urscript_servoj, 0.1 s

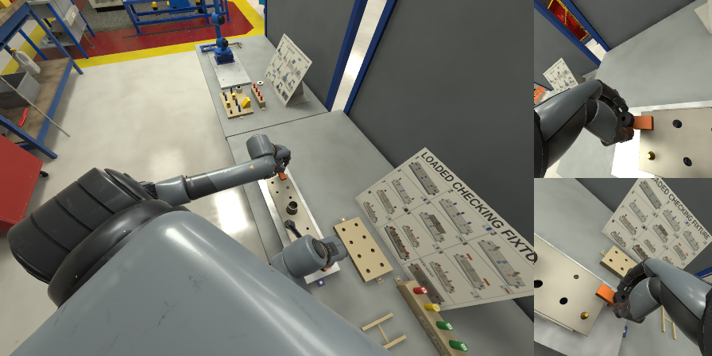R joints -12 11 -64 111 -42 -99 92, 322 -29 94, -1 0 -100, 80 -61 -1, 24, tips 17 27 123, 25 66 124, 6 69 125, -14 42 57. L joints 2 43 -29 108 17 -55 37, 535 258 92, 0 0 -100, -100 8 0, 30, tips 16 -23 124, 26 -70 124, 6 -69 125, -13 -40 67. Torso joints 837. Base. Camera 109 40 729, 46 31 -83, 56 -83 0
servoj([-0.2102, 0.1888, -1.1108, 1.9446, -0.7367, -1.7341, 1.6035]) # right
rq_move(192) # right
set_thumb([0.017, 0.027, 0.123]) # right
set_index([0.025, 0.066, 0.124]) # right
set_middle([0.006, 0.069, 0.125]) # right
set_ring([-0.014, 0.042, 0.057]) # right
servoj([0.0413, 0.7556, -0.5136, 1.8789, 0.2967, -0.9567, 0.6387]) # left
rq_move(175) # left
set_thumb([0.016, -0.023, 0.124]) # left
set_index([0.026, -0.070, 0.124]) # left
set_middle([0.006, -0.069, 0.125]) # left
set_ring([-0.013, -0.040, 0.067]) # left
set_torso([0.837])
set_base([0.000, 0.000, 0.0000])

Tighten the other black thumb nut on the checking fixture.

servoj([-0.2124, 0.1870, -1.1080, 1.9464, -0.7374, -1.7425, 1.6033]) # right
rq_move(230) # right
set_thumb([0.025, 0.054, 0.114]) # right
set_index([0.024, 0.056, 0.121]) # right
set_middle([0.006, 0.055, 0.119]) # right
set_ring([-0.013, 0.042, 0.057]) # right
servoj([0.0775, 0.8538, -0.5425, 1.8772, 0.4946, -0.8594, 0.4401]) # left
rq_move(230) # left
set_thumb([0.019, -0.046, 0.117]) # left
set_index([0.025, -0.061, 0.122]) # left
set_middle([0.006, -0.061, 0.121]) # left
set_ring([-0.013, -0.040, 0.064]) # left
